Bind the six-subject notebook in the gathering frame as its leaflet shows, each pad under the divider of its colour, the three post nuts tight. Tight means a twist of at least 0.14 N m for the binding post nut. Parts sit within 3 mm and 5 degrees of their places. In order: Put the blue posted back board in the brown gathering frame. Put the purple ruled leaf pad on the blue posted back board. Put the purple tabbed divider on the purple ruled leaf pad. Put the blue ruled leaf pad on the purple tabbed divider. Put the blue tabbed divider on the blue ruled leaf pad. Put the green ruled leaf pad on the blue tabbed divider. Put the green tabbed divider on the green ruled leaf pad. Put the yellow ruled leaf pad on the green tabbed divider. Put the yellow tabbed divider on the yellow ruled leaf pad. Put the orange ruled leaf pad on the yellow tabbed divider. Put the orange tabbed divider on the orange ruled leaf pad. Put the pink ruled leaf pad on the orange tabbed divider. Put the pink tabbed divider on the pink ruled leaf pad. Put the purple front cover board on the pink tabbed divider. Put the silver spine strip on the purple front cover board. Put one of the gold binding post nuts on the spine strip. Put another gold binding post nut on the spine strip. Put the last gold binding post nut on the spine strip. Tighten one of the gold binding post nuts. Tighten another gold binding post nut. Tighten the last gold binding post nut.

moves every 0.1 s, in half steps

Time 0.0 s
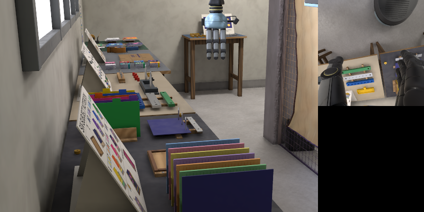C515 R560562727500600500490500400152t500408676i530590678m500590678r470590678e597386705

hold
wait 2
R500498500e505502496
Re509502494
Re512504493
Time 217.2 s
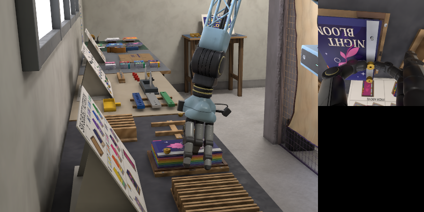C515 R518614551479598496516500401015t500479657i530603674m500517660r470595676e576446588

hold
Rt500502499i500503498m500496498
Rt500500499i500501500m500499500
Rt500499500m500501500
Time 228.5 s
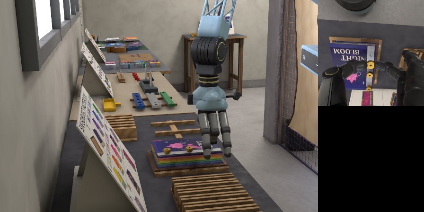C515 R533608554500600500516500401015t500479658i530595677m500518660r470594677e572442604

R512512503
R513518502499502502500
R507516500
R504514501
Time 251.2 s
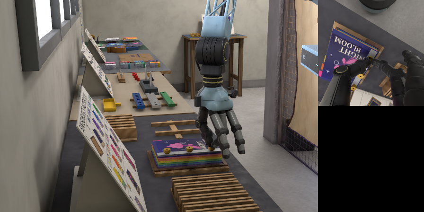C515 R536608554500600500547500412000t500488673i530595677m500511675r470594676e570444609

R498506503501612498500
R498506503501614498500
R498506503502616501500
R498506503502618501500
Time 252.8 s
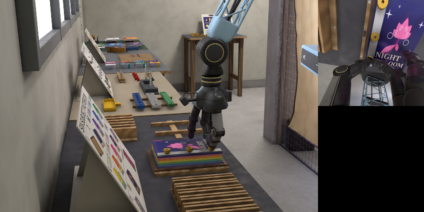C515 R535608555500600499480501598000t500487673i530595677m500510675r470594676e595441568

R502508501503612499500
R503508499503610499500
R500508500502608501500
R500508500503606499500
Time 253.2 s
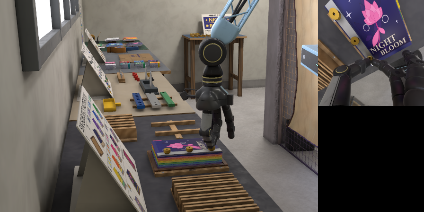C515 R536608555500600499555501584000t500487673i530595677m500510675r470594676e602445558

R500508500503606499500
R498508499503604499500
R497508501502594501500
R497508501502558501500
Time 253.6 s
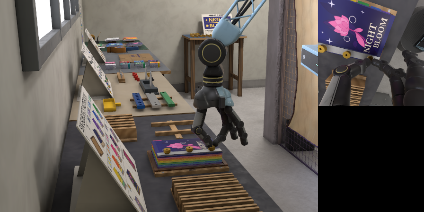C515 R536608554500600499595500530000t500488673i530595677m500510675r470594676e609450548

hold
hold
hold
R496506502t500509496i500504498m500481490r500504498
R496502502500500500500t500500499i500516491m500494497r500516492
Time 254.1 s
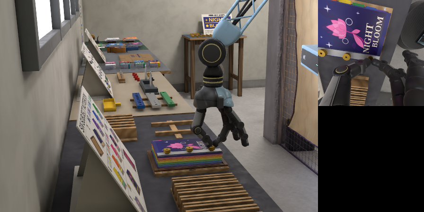C515 R536608554500600500596500527000t500488672i530597676m500510675r470596675e610451547

R496500502t500490503i500520488m500508502r500520489
R494496501500494500500t500487504i500524484m500512503r500522486
R497496501500458500500t500486504i500517487m500514503r500516489
R500500500500420500500t500492502m500508502r500511491
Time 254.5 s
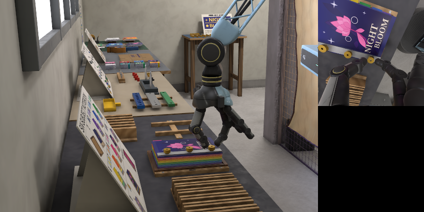C515 R535607554500600500590500544023t500476676i530622659m500522678r470622660e609450548

R499500502500400500500t500497500
R499500502500396500500i500505496
R500500500500394500500i500505496m500499500r500503497
R502500501498392499500
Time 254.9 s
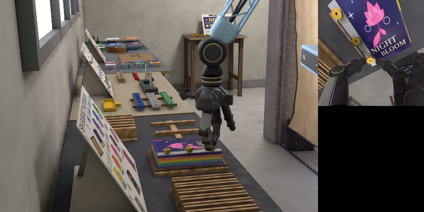C515 R535608555500600501535499594025t500475676i530624658m500523678r470622660e603445557

R500500500498392499500r500504496
R500500500498392499500
R503500499498390499500
R500498500497388501500
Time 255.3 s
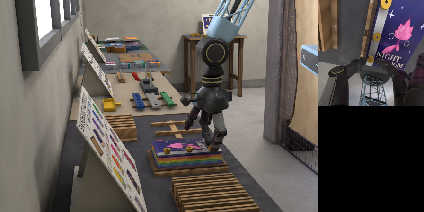C515 R535608554500600500458500591025t500475676i530625657m500523678r470622659e596441567

R499500502497386501500
R502500501500382500500
R500500500500380500500
R500500500498378499500
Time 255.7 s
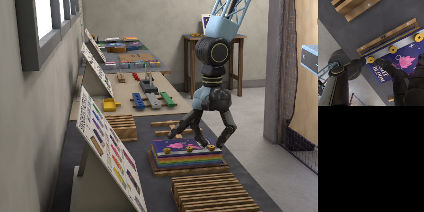C515 R535608554500600500404500528025t500475676i530625657m500523678r470622659e589439578

R499500502498378499500
R502500501498378499500
R503500499498378499500
R502500501498378499500
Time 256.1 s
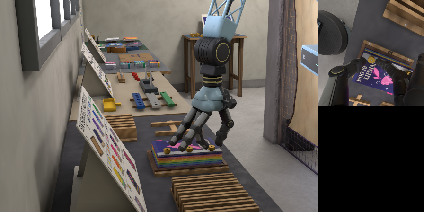C515 R536608554500600500418500443025t500475676i530625657m500523678r470622659e582439589

R499500502500378500500
R499500502500380500500
R500500500498382499500
R499500502498386499500
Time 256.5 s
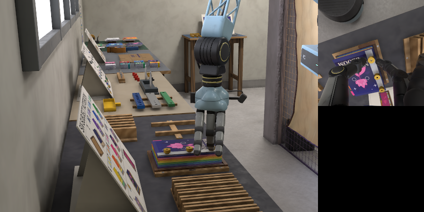C515 R535608554500600500480500402025t500475676i530625657m500523678r470622659e575440600

R499500502498388499500
R501502498498390499500
R500502500499390502500
R502500501499390502500
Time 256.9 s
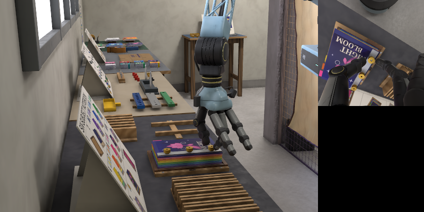C515 R535608555500600500556500417025t500475676i530625657m500523678r470622659e569444611

R502500501498390499500
R500500500498392499500
R499502502500396500500
R501500498499398502500
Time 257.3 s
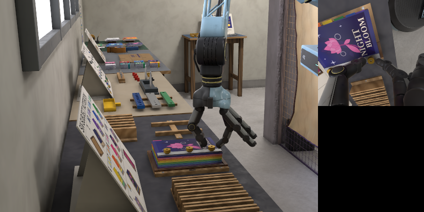C515 R535608555500600500600500490025t500475676i530625657m500523678r470622659e563449621

R501500498498400499500
R499502502498402499500
R499504502499402502500
R501504498499404502500
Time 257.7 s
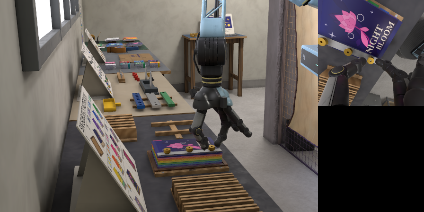C515 R535609555500600500582500558025t500475676i530625657m500523678r470622659e558455630

R503504499500404500500
R499504502500422500500
R499504502500458500500
R500500500
